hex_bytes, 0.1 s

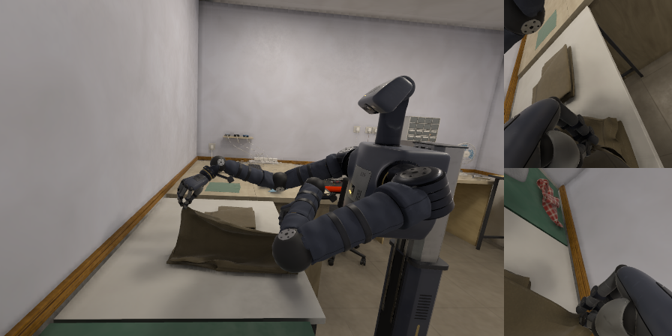R -247 350 897, -39 92 -8, -45 -27 -85, 0, tips 13 44 124, 22 53 126, 1 51 127, -13 47 122, -28 49 109. L 178 413 845, -14 98 -12, 31 -8 -95, 0, tips 10 -52 120, 21 -56 126, 4 -59 128, -13 -47 122, -28 -49 109. Base. Camera 532, 1 20 98, 100 -6 0

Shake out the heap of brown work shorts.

7DE78984C7D07F080EFFF80080080080080080080080080080080080080080080081E7BF82C7E37EB82AFFF800800800800800800800800800800800800800800800800800800
